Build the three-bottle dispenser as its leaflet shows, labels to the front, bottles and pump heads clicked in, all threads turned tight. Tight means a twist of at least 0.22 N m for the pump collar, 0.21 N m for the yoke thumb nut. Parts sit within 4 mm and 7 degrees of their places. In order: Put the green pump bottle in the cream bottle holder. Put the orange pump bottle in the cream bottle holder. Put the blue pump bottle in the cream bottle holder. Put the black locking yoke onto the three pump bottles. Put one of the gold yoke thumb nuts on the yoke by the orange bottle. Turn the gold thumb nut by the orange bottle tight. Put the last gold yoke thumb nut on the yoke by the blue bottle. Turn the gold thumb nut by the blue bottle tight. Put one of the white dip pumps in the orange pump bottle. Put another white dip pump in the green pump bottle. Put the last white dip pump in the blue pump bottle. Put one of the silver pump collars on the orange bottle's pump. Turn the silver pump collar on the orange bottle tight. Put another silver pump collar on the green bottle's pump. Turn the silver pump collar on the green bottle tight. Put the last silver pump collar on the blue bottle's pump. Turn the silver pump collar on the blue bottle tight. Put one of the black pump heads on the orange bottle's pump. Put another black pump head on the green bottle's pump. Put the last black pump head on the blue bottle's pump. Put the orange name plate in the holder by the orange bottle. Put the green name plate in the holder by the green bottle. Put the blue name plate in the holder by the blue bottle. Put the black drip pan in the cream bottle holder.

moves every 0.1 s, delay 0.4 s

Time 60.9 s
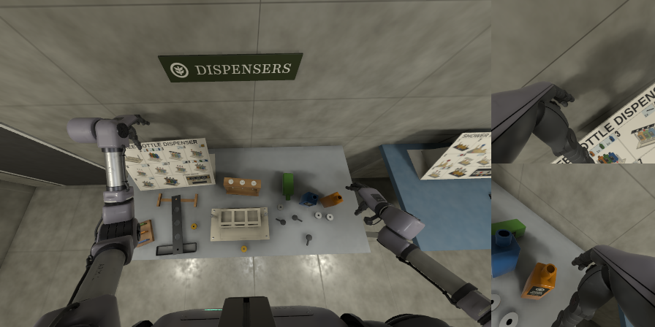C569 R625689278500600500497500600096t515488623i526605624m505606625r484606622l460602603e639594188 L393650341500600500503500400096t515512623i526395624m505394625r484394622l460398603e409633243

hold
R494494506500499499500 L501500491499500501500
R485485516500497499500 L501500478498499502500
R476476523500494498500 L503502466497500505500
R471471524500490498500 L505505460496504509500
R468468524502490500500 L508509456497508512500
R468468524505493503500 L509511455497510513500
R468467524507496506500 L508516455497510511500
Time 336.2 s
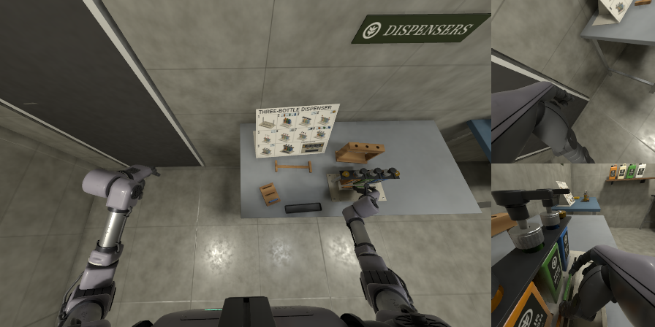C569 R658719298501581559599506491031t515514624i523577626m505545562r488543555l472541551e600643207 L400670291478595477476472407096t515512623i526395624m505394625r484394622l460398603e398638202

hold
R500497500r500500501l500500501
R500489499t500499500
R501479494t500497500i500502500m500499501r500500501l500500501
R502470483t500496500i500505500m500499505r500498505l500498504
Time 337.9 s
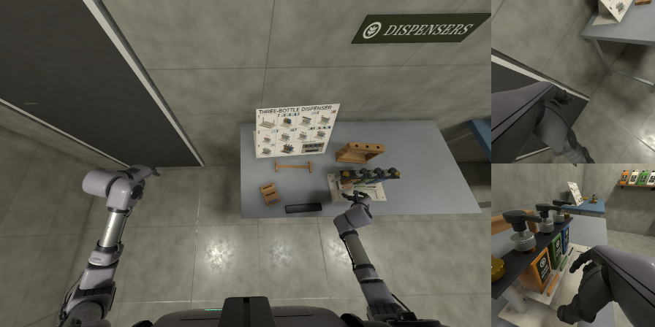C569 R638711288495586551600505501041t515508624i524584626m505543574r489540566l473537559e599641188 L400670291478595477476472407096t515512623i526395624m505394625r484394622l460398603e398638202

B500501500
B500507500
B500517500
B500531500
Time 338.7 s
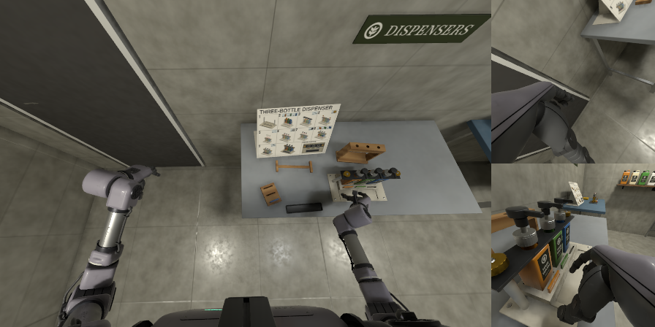C569 R638712288495586551600505502041t515508624i524584626m505543574r489540566l473537560e599641188 L400670291478595477476472407096t515512623i526395624m505394625r484394622l460398603e398638202

B501564500
B500561500
B500555500
B500547500
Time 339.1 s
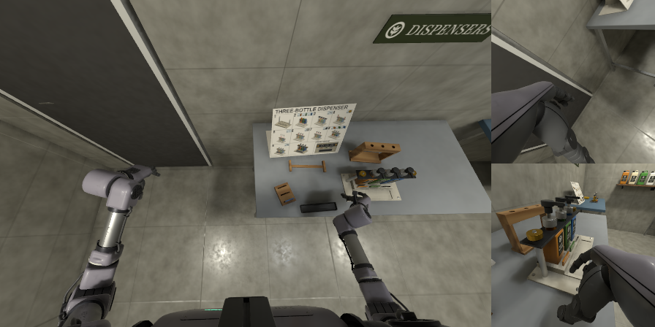C569 R638712288495586551600505502041t515508624i524584626m505543574r489540566l473537560e599641188 L400670291478595477476472407096t515512623i526395624m505394625r484394622l460398603e398638202

B500535500
B500522499
B500509499
hold
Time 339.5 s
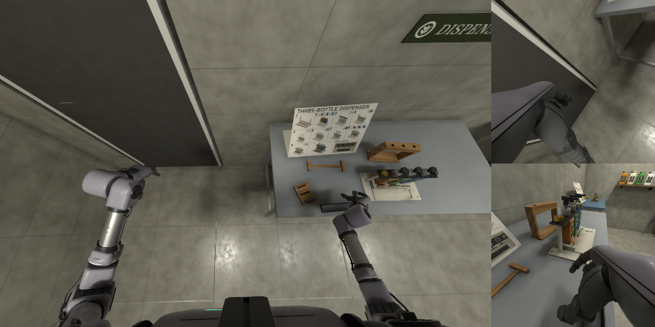C569 R638712288495586551600505502041t515508624i524584626m505543574r489540566l473537560e596641188 L400670291478595477476472407096t515512623i526395624m505394625r484394622l460398603e395638202

hold
hold
hold
hold
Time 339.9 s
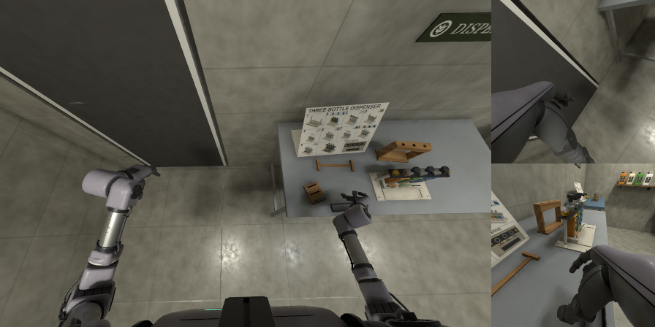C569 R638712288495586551600505502041t515508624i524584626m505543574r489540566l473537560e599641188 L400670291478595477476472407096t515512623i526395624m505394625r484394622l460398603e398638202

R490498499499498500500
R479496497497496500500
R466495495496494499500
R457494493495493499500
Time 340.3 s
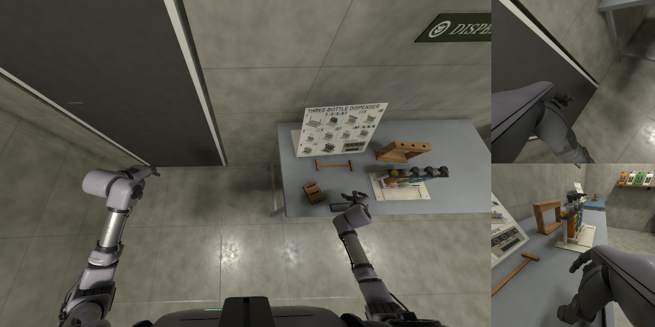C569 R638712288495586551600505502041t515508624i524584626m505543574r489540566l473537560e599641188 L400670291478595477476472407096t515512623i526395624m505394625r484394622l460398603e398638202

R452494493494492499500
R450493493494491499500
R453496494494492499500
R457501494495492498500
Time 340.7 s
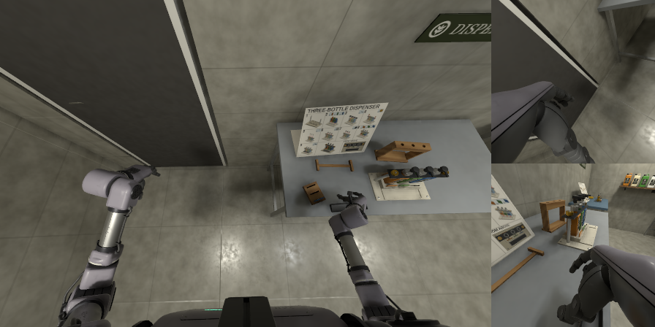C569 R630710287493588548600504507041t515508624i524584626m505543574r489540566l473537560e595642185 L400670291478595477476472407096t515512623i526395624m505394625r484394622l460398603e398638202

R473508497497495499500
R490512499
R499508500
R500504500
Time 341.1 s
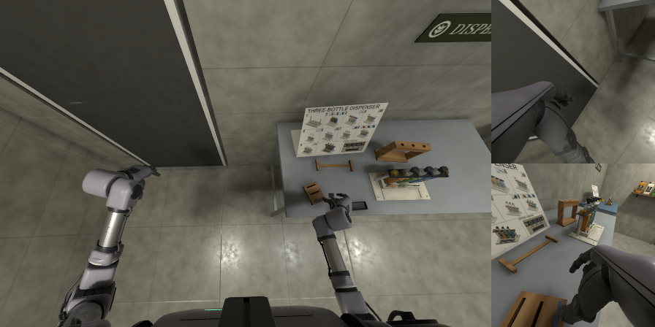C569 R609708283489592539598503519041t515508624i524584626m505543574r489540566l473537560e580646180 L400670291478595477476472407096t515512623i526395624m505394625r484394622l460398603e398638202

hold
hold
hold
hold
